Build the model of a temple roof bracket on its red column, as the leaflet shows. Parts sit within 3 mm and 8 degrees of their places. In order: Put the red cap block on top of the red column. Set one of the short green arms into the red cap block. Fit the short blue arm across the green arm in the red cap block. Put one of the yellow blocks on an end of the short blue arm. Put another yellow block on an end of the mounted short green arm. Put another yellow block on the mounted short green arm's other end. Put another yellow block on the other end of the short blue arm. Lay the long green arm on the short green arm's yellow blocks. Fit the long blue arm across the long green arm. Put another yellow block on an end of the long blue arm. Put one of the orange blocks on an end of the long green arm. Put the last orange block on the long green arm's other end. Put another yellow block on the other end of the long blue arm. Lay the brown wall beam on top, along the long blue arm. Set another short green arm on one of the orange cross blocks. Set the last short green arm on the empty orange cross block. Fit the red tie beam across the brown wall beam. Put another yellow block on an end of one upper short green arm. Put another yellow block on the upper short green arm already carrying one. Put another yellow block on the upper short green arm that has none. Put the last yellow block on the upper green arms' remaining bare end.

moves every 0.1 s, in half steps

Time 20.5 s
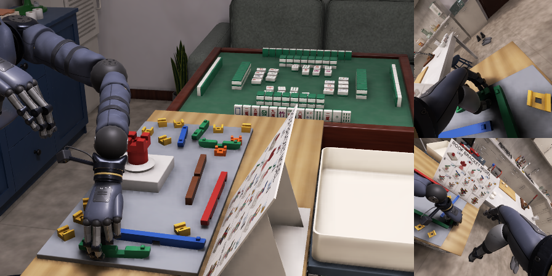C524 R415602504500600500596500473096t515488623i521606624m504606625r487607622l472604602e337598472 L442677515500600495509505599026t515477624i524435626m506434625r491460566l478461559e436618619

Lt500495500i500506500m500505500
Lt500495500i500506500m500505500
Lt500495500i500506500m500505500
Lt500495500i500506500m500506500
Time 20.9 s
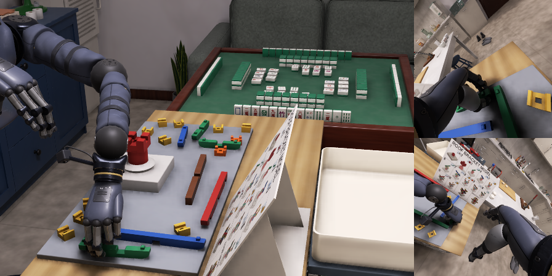C524 R415602504500600500596500473096t515488623i521606624m504606625r487607622l472604602e337598472 L442677515500600495509505599014t515471625i524442626m506441626r491460566l478461559e436618619

Lt500499500i499502500m500506500
Lt500494498i499504498m500502498
Lt501487496i498506497m500504497r499500498l501499498
Lt502480494i498509497m499506496r500500497
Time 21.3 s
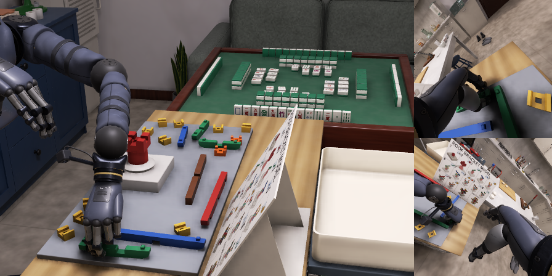C524 R415602504500600500596500473096t515488623i521606624m504606625r487607622l472604602e337598472 L442677515500600495509505599012t515470624i524444626m506443625r490460565l479461559e436618619

Lr500500497l501499497
Li498510496m499508496r500500497
Lr500500497l500500498
L500494500r500500497l500500498
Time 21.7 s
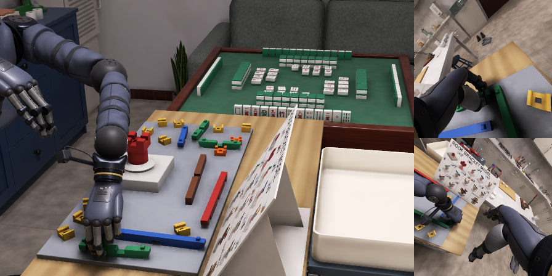C524 R415602504500600500596500473096t515488623i521606624m504606625r487607622l472604602e337598472 L442677515500600495509505599011t515469624i524444626m506443625r490460561l479460556e436618619

L500484500
L500468508r500499497l500499498
L500450530
L500438551500502500500r500499498l500499498e538456556
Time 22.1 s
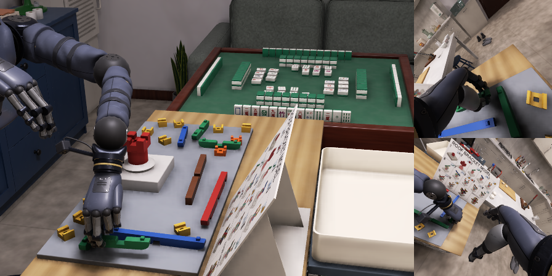C524 R415602504500600500596500473096t515488623i521606624m504606625r487607622l472604602e337598472 L442670517500600495509505599011t515469624i524444626m506443625r490459558l479459553e439615622

L499440572e543452574
L498448588501504501500r499499498l500499498
L500456595501504501500
L500460598500504500500
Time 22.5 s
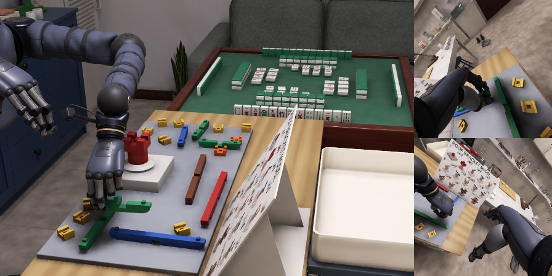C524 R416602504500600500596500473096t515488623i521606624m504606625r487607622l472604602e337598472 L442659535500600495511505599011t515469624i524444626m506443625r490458556l478458551e448606640

L499464599500504500500e520478597
L499466599501506501500e514476594
L499468599
L499472599501504501500
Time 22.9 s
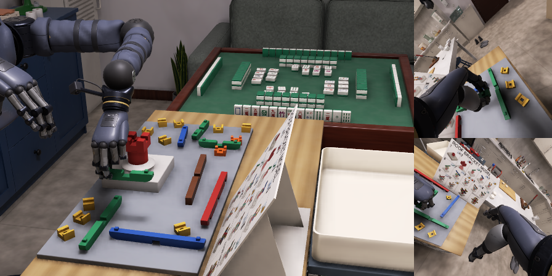C524 R415602504500600500596500473096t515488623i521606624m504606625r487607622l472604602e337598472 L442651556500600495514505599011t515469624i524444626m506443625r490458556l478458551e451602661

L499474599501504501500
L499476602501506501500e488494597
L499476602e481492599
L499480602501504501500e474494600
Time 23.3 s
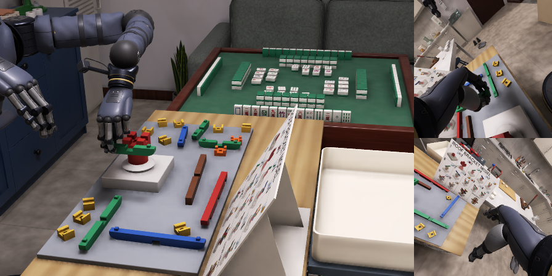C524 R416602504500600500596500473096t515488623i521606624m504606625r487607622l472604602e337598472 L442646578500600495517505598011t515469624i524444626m506443625r490458556l478458551e449600683

L499484602501506501500e468498595
L499488599501506501500
L500500592501504501500
L501510574
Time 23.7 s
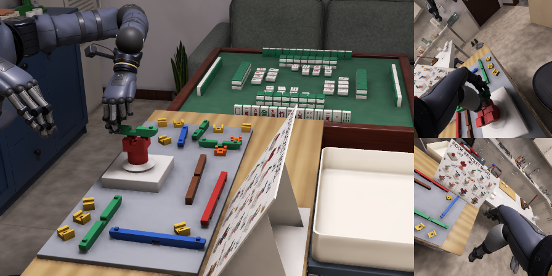C524 R415602504500600500596500473096t515488623i521606624m504606625r487607622l472604602e337598472 L442643599500600495520505598011t515469624i524444626m506443625r490458556l478458551e441601703

L500514538501502501500
L500512508
hold
L501502499
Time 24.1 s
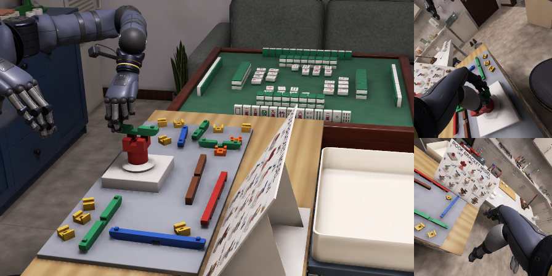C524 R416602504500600500596500473096t515488623i521606624m504606625r487607622l472604602e337598472 L442646604499600496521504598011t515469624i524444626m506443625r490458556l478458551e438602707

hold
hold
hold
hold
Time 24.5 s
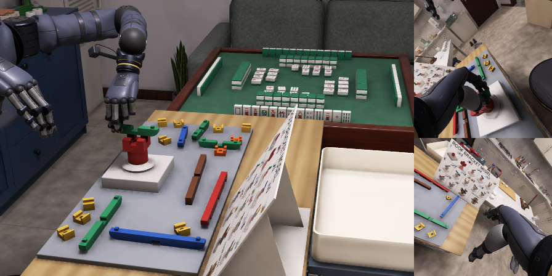C524 R415602504500600500596500473096t515488623i521606624m504606625r487607622l472604602e337598472 L442646604499600496521504598011t515469624i524444626m506443625r490458556l478458551e438602707

R500500500
hold
hold
L498500496500496500500
L498502493500492500500
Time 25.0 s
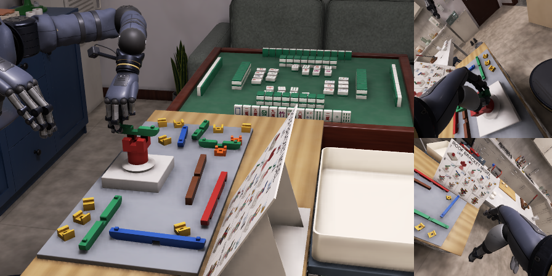C524 R416602504500600500596500473096t515488623i521606624m504606625r487607622l472604602e337598472 L442646603499600496519504598011t515469624i524444626m506443625r490458556l478458551e438602707

L498502496
L500504500
L500508503
L501512501
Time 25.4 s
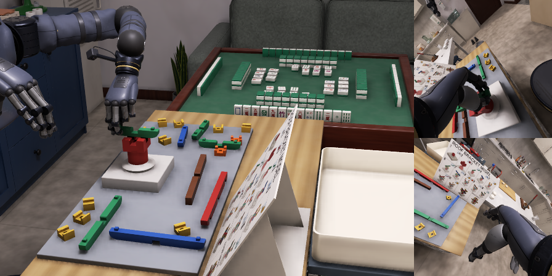C524 R416602504500600500596500473096t515488623i521606624m504606625r487607622l472604602e337598472 L442647603499600496518504598011t515469624i524444626m506443625r490458556l478458551e438603707

L500512500
L499512499t501482494m500507497r500499500
L499512499
L500512500
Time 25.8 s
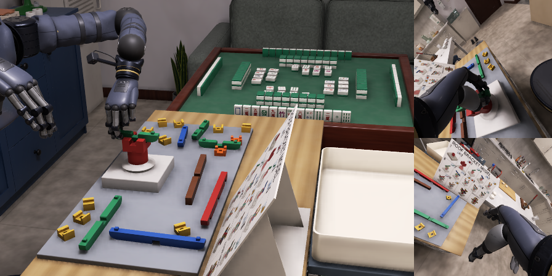C524 R416602504500600500596500473096t515488623i521606624m504606625r487607622l472604602e337598472 L442650603499600496518504598011t515469624i524444626m506443625r490457556l478458551e438604707

L500506500500498500500
hold
hold
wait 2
L500502500t501491498i499505499m500504499
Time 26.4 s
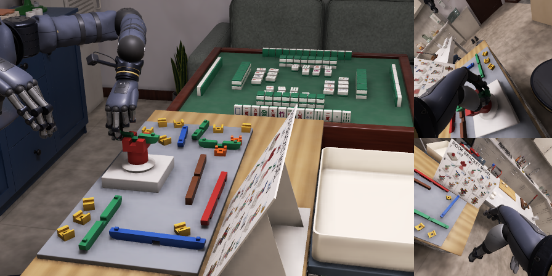C524 R416602504500600500596500473096t515488623i521606624m504606625r487607622l472604602e337598472 L442651603499600496517504598011t515469624i524444626m506443625r490457556l478458551e438604707

Lt500501500i500501500m500501500
Lt500502500i500499500m500499500
L500498500t500502499i500497499m500497499
L500488500t500502500i500496500m500496500
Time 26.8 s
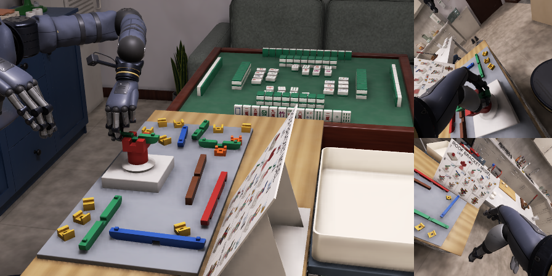C524 R416602504500600500596500473096t515488623i521606624m504606625r487607622l472604602e337598472 L442651603499600496517504598015t514472624i524443626m506441625r490457556l478458551e438604707

L500476500t500504500i500491500m500493500r500501502l500501501e501480501
L499464501t500502500r500503503l501502505e500478500
L502460504500498500500t501499500m500496500r500502506l500501503e497480503
L512462522497486500500r500501504l501501505
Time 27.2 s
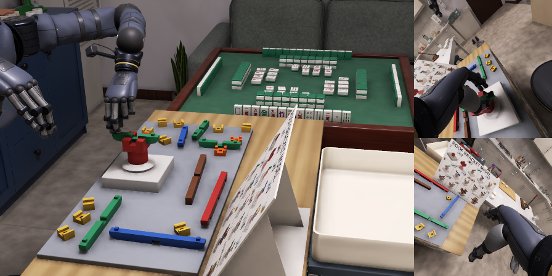C524 R415602504500600500596500473096t515488623i521606624m504606625r487607622l472604602e337598472 L442644603499600496516504599025t515474624i524434626m506434625r490460560l478460554e438600707

L523470543497472500500l501501504
L530484559497460500500r500500502
L534502566497454500500r500500502l500500502
L537512566496452499500r500500502l500500502
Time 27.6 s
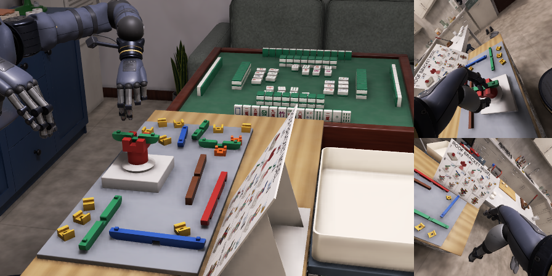C524 R415602504500600500596500473096t515488623i521606624m504606625r487607622l472604602e337598472 L448640615500600493489507599024t515473624i524434626m506434625r490460563l479461558e429599719

L537518566496452499500r500500502
L536520568496452499500r500500502
L537522569497452497500
L537524566497452497500
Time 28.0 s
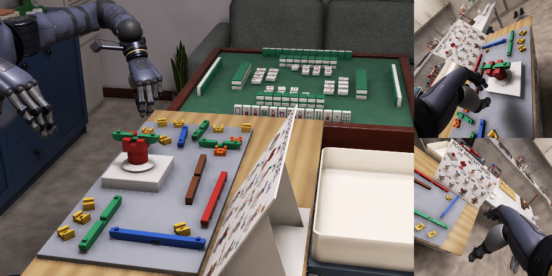C524 R416602504500600500596500473096t515488623i521606624m504606625r487607622l472604602e337598472 L456644629505599491455510588024t515473624i524434626m506434625r490460565l479461560e416601730

L537528566497452497500
L536528568497454497500
L536530568497454497500
L537532566498452496500
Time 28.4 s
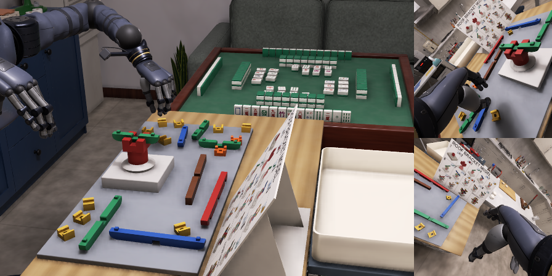C524 R415602504500600500596500473096t515488623i521606624m504606625r487607622l472604602e337598472 L465651644509599490427513567024t515473624i524434626m506434625r490460566l479461560e406603736

L537532566498452496500
L537534566498452496500
L537536566498450496500
L536540565498452496500
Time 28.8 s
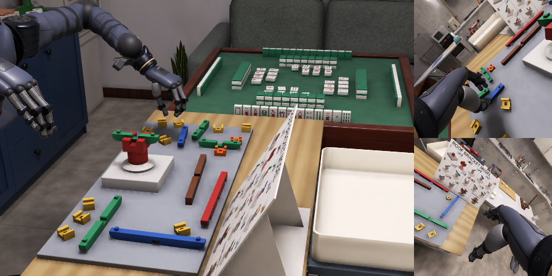C524 R415602504500600500596500473096t515488623i521606624m504606625r487607622l472604602e337598472 L473658658515599493408516536024t515473624i524434626m506434625r490460566l479461560e401604739

L534544564500454494500
L528542550501464496500
L520534532501476499500
L509520517501486499500
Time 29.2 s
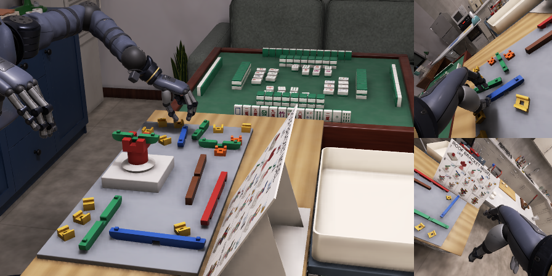C524 R416602504500600500596500473096t515488623i521606624m504606625r487607622l472604602e337598472 L479667669519598498402519510024t515473624i524434626m506434625r490460566l479461560e402605738

hold
L499500499500500500500
hold
hold
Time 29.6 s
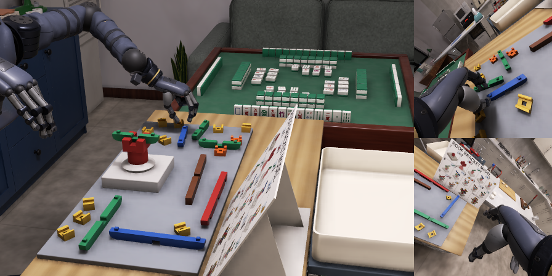C524 R415602504500600500596500473096t515488623i521606624m504606625r487607622l472604602e337598472 L480668670519598498402519508024t515473624i524434626m506434625r490460566l479461560e402605738

L503518497
L503536497500502500500
L501540499
L500532500e511500497
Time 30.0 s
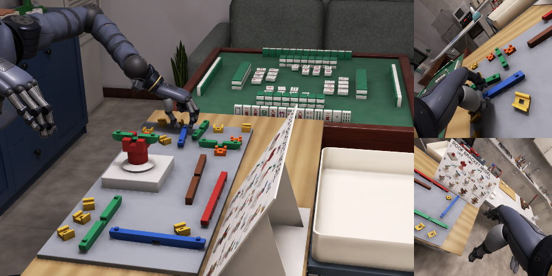C524 R416602504500600500596500473096t515488623i521606624m504606625r487607622l472604602e337598472 L480674670519598498402519509024t515473624i524434626m506434625r490460566l479461560e404607737

L499518499
hold
hold
hold
Lt500496500i500505500m500505500
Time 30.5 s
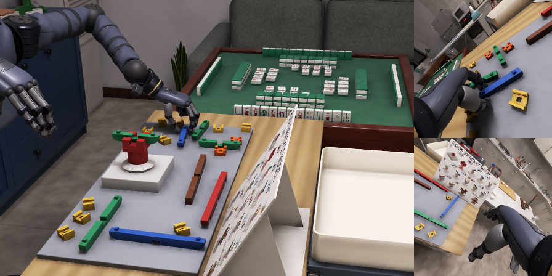C524 R416602504500600500596500473096t515488623i521606624m504606625r487607622l472604602e337598472 L480676669519598498402519509024t515473624i524434626m506434625r490460566l479461560e405607737

Lt500495500i500506500
Li500507500m500506500
Lt500496500i500507500m500506500
Lt500501500i500502500m500506500
